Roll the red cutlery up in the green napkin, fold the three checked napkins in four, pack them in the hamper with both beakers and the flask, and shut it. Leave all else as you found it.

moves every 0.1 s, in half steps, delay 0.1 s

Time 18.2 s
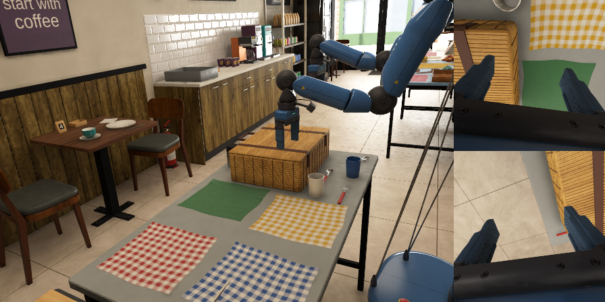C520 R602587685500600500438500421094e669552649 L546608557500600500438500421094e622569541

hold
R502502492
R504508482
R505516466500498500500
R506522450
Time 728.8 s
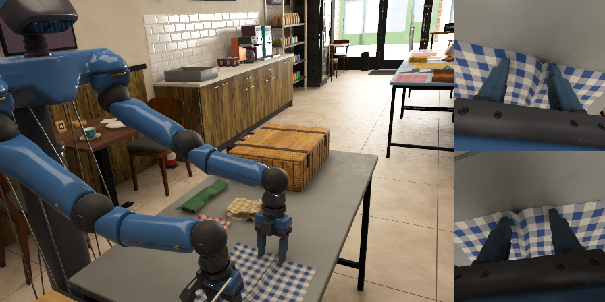C520 R488661414509599513416500555054e410602439 L520661463491599486586500448054e461588516

hold
hold
R500504500500500500490 L500504500500500500495
hold
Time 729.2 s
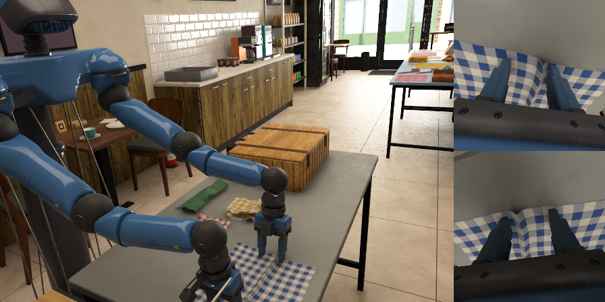C520 R488661414509599513416500555054e410602439 L520661463492599486586499448051e460590516

hold
hold
L502504500500500500497
L502504500500500500509
hold
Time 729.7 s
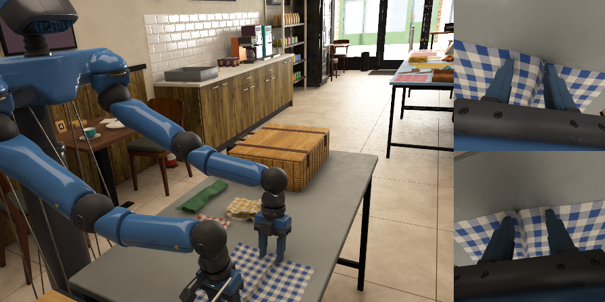C520 R488661414509599513416500555045e410602439 L519661463492599486586500448044e460589516

hold
hold
L500504500
hold
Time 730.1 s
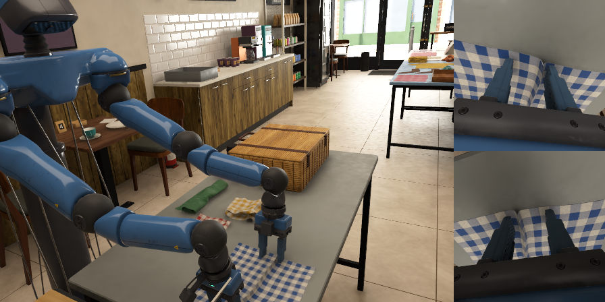C520 R488661414509599513416500555045e410602439 L520661463492599486586500448045e460589516

hold
R500504500500500500490 L500504500500500500490
R500504500500500500490 L500504500500500500490
R500504500500500500490 L500504500500500500490
hold
R500504500500500500492 L500504500498500500490
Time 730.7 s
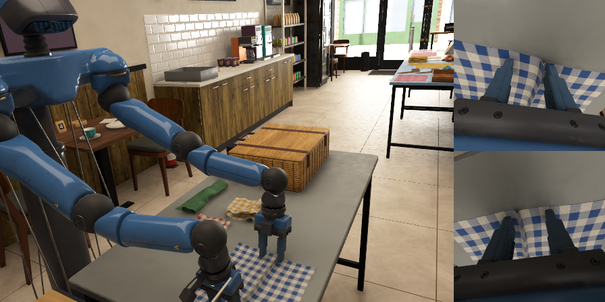C520 R488661414509599513416500555038e410602439 L519661463492599486586500448039e460589516

hold
R500504500500500500497
hold
R500504500500500500490 L502504500500500500490
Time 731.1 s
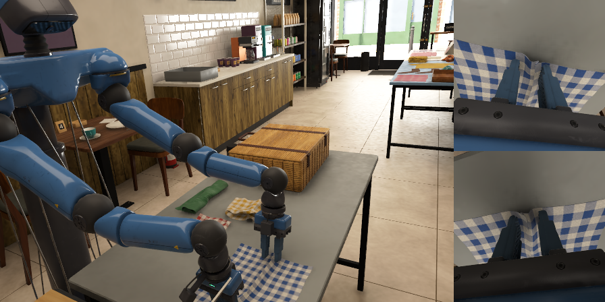C520 R488661414509599513416500555028e410602439 L519661463492599485586499448029e460591517

R500504500500500500490 L502504500500500500490
R500504498500500500497 L502504500500500500496
hold
hold
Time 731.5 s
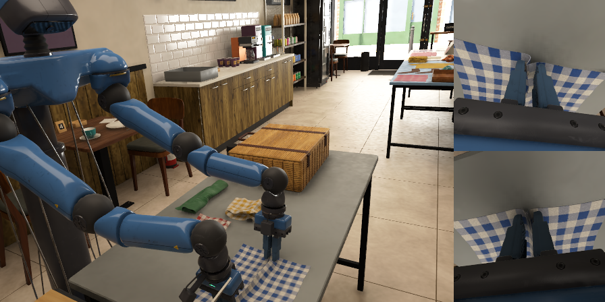C520 R488661414509599513416500555015e410602439 L519661463492599485586499448015e460590517

R500504500500500502493 L502504500500500500492
R500504500500500502493 L502504500500500500492
R500504500500500500495 L500504502500500500495
hold
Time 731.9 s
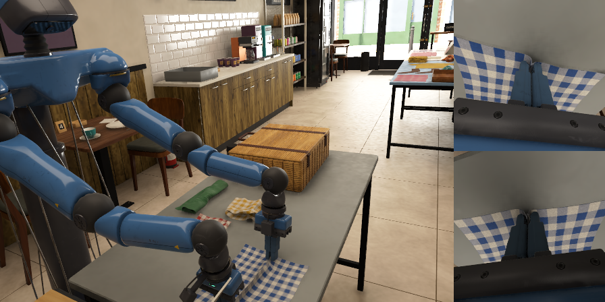C520 R488661414508599513416500555006e410602439 L520661462492599485586499448005e460589517

hold
hold
hold
hold
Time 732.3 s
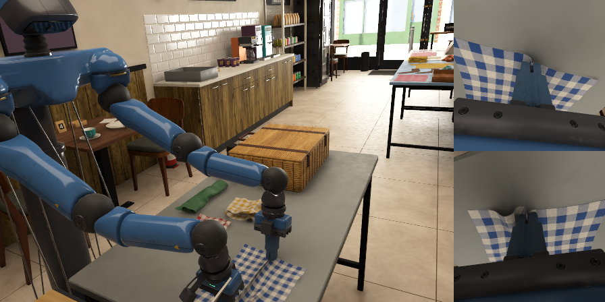C520 R488661414509599513416500555003e410602439 L520661463492599485586499448003e460591517

hold
L500504500502500500500
hold
hold
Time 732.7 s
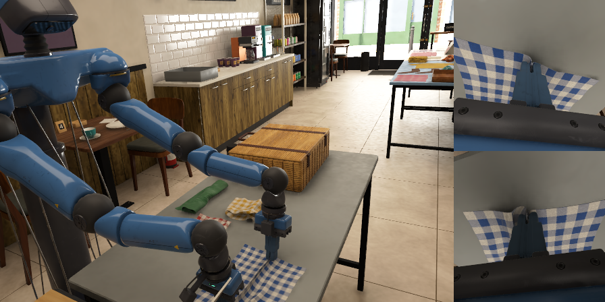C520 R488661414509599513416500555003e410602439 L520661463492599485586499448003e460590517

hold
R500498500e500494500 L500500500e500496500
R500488500e500484500 L500490500e500486500
R500476500e500472500 L500476500e500474500
R498464500e500464500 L500460502e500466502
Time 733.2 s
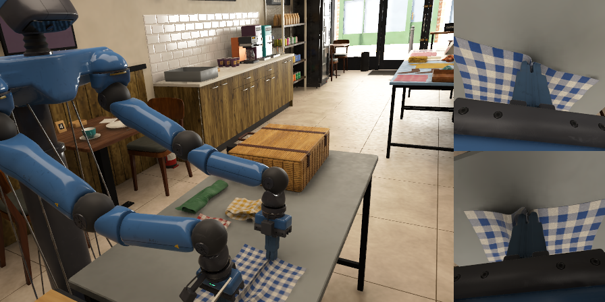C520 R488660414509599513416500555002e410601439 L520660463492599486586500448003e460588516

R498452500e498460500 L500452502e498466502
R498448500e500462500 L500448502e498470502
R498458500e500464500 L500458500e498468502
R500464500e500462500 L500464500e500464500
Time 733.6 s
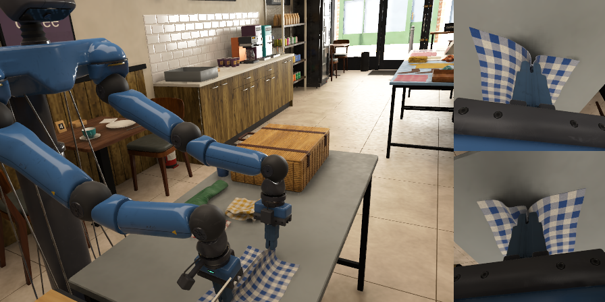C520 R488650414509599513416500555002e410593439 L520650463492599485586499448003e460581517

R500466500e500462500 L500466500e500462500
R500462500e500462500 L500462502e500464500
R498462502e500462500 L498462502e500464500
R498460502e500460500 L500460502e500462500
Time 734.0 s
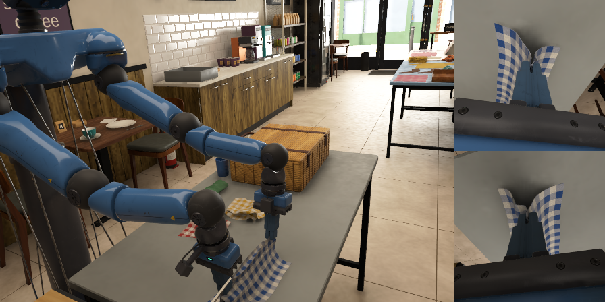C520 R488642414509599513416500555002e410585439 L520642463492599486586500448003e460573517

R500458500e500460500 L500458500e500462500
R500460500e500462500 L500460500e500464500
R500464500e500462500 L500464500e500462500
R498464500e500462500 L500464500e500462500
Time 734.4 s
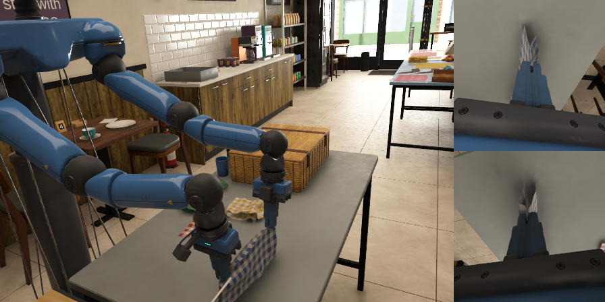C520 R488633414509599513416500555002e410576439 L520633463492599486586500448003e460564517

R498462500e500462500 L500462500e500462500
R500462500e500462500 L500462500e500462500
R500464500e500462500 L500462502e500466500
R500464500e500462500 L500464502e500464500
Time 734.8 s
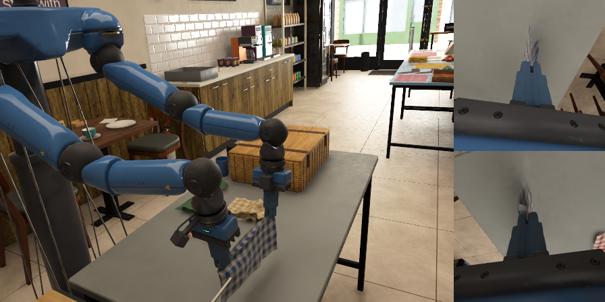C520 R488625414509599513416500555002e410568439 L520625463492599486586500448003e460555517

R498464500e500462500 L500466500e500462500
R498462500e500462500 L500464500e500462500
R498462500e500462500 L498462500e500464500
R500466500e500462500 L498466500e500460500
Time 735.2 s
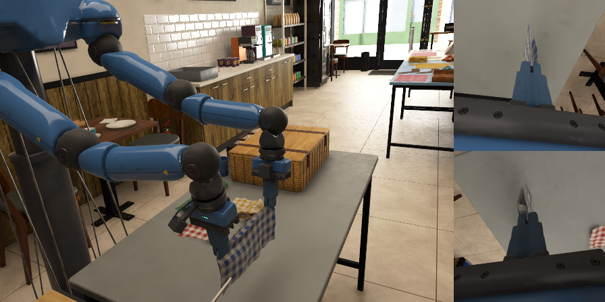C520 R488617414509599513416500555002e410559439 L520617463492599486586500448003e460547517

R500476502e500464500 L500476502e502458498
R500486502e500478500 L500486500e502474500
Le500492502
hold
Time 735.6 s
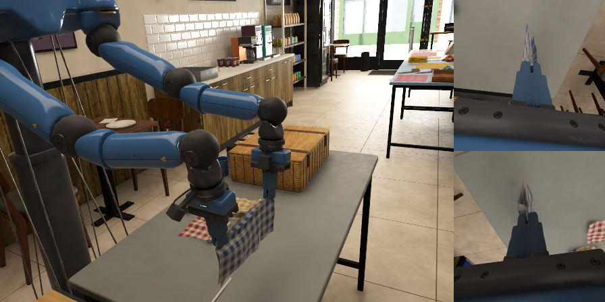C520 R488612414509599513416500555002e410552439 L519612463492599486586500448003e460539517

L502498500
hold
hold
hold
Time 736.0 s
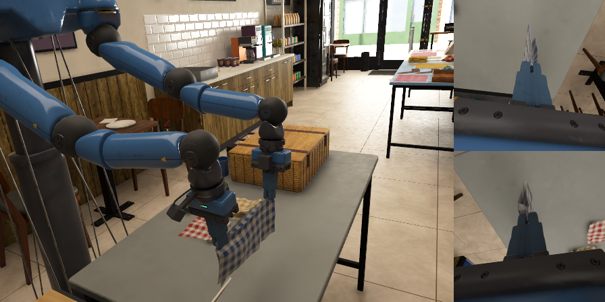C520 R488612414509599513416500555002e410552439 L520612463492599486586500448003e460539516

hold
hold
B499500500
B491500500
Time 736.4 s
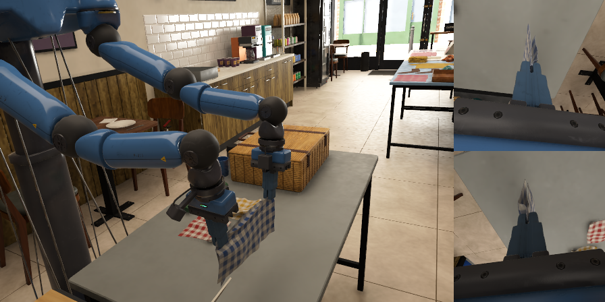C520 R488612414509599513416500555002e410552439 L520612463492599486586500448003e460539516

B477500500
B467500500
B469500500
R489488506 B482500500
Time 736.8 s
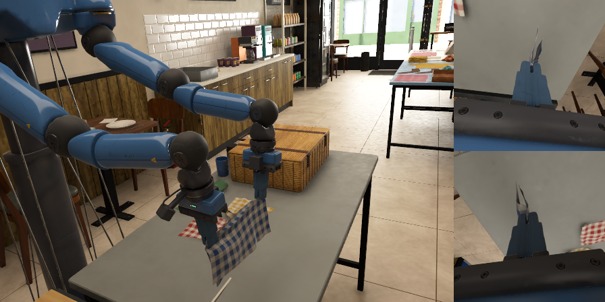C520 R480612419508599513416500555002e403552443 L511613467491599486586500448003e453539520

hold
hold
hold
hold
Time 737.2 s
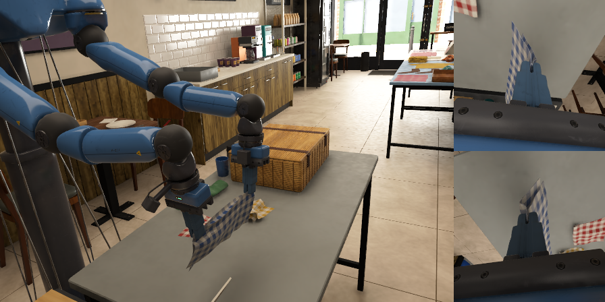C520 R477612420508599513416500555002e398552446 L509612469492599486586500448003e449539523

hold
hold
hold
hold
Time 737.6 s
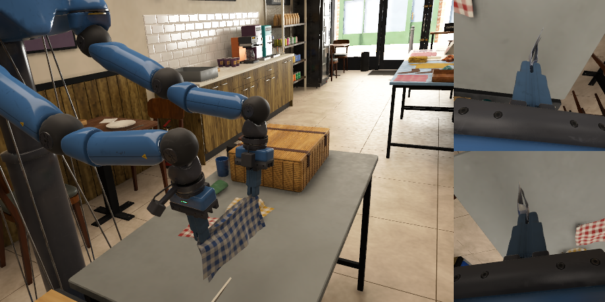C520 R476611421509599513416501555002e399552445 L508611469492599485586499448003e449539523

hold
hold
hold
hold
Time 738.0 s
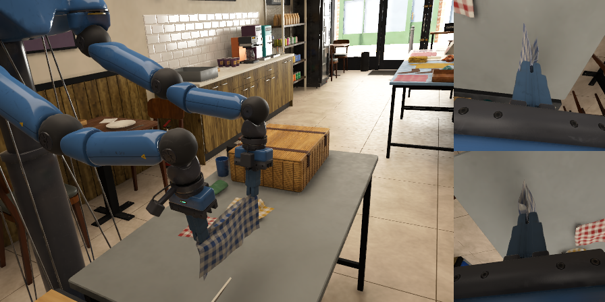C520 R477612420508599513416500555002e398552446 L509612469491599486586500448003e449539523

hold
hold
hold
hold
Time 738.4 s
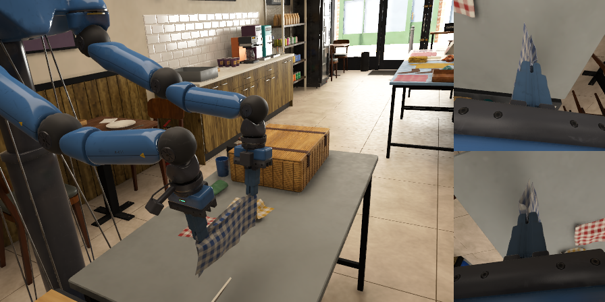C520 R476611421509599513416500555002e399552445 L508611469492599486586499448003e449539523

hold
hold
hold
hold
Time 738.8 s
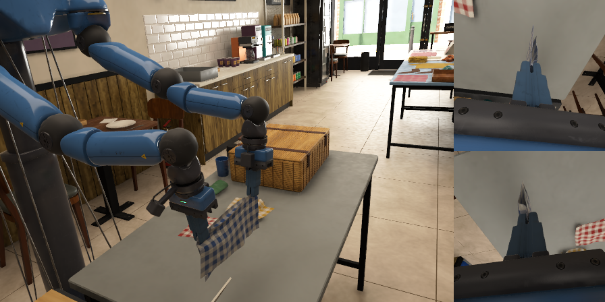C520 R477612420509599513416500555002e399552445 L509612469492599486586500448003e449539523

hold
hold
hold
hold
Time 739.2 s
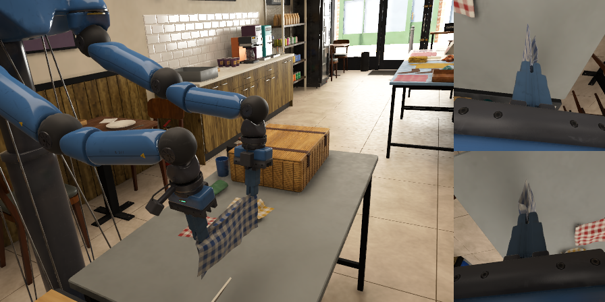C520 R477612421509599513416500555002e399552446 L508612469492599486586500448003e449539523

hold
hold
hold
hold
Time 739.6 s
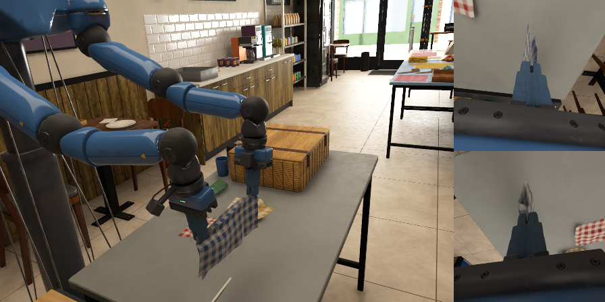C520 R477612421509599513416500555002e399552446 L508612469492599486586500448003e449539523

hold
hold
hold
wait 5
R491502506 L491502506
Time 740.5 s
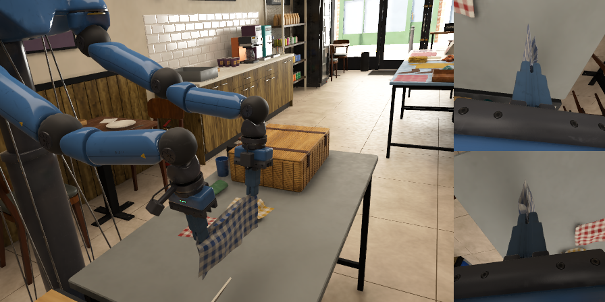C520 R477612421509599513416500555002e399552446 L508612469492599486586500448003e449539523

R479506514498500498500 L479506514498500498500
R466510524497498495500 L464512523497498495500
R457512528497498495500 L455512529497498495500
R453512531497498495500 L448514534497498495500
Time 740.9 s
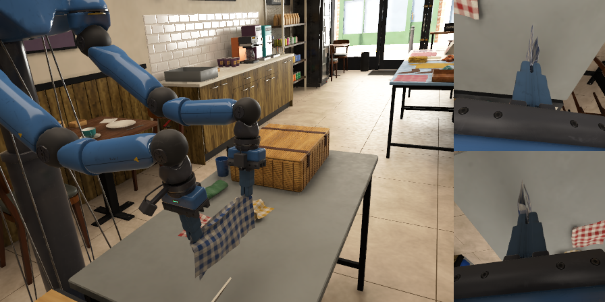C520 R472613424511599512416503554002e393561448 L503613472494599484586497449003e443554527

R453512531 L448514534
R450514532498498498500 L445514535498498498500
R448516534497498497500 L444514535497498495500
R443514537497498495500 L439516538
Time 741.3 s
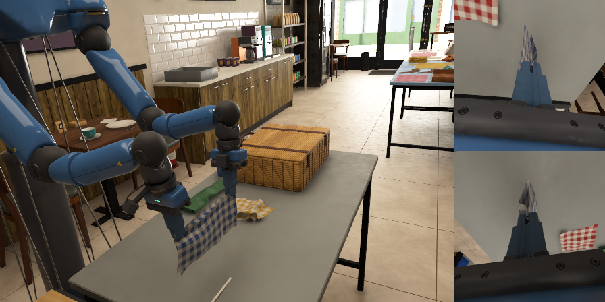C520 R461616431514599510416507553002e382574454 L491616480498598482587493451003e431571535

R438512540 L434514541498498498500
R434512541498498498500 L431512545498498498500
R432512543498498498500 L429512544498498498500
R434512543498498498500 L431512545498498498500
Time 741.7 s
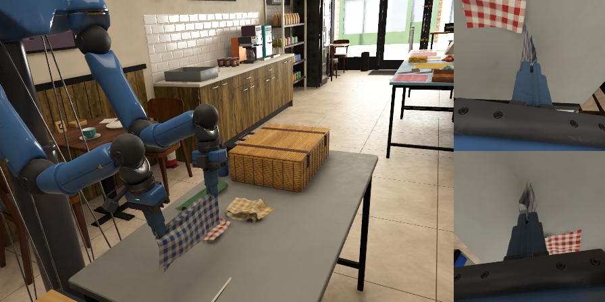C520 R447619440517598508415510552002e368585462 L477619489501598480587490452003e417584545

R434512543498498498500 L431512545498498498500
R436512542498498498500 L432512543498498498500
R436512542498498498500 L432512543498500498500
R436510542 L432510543
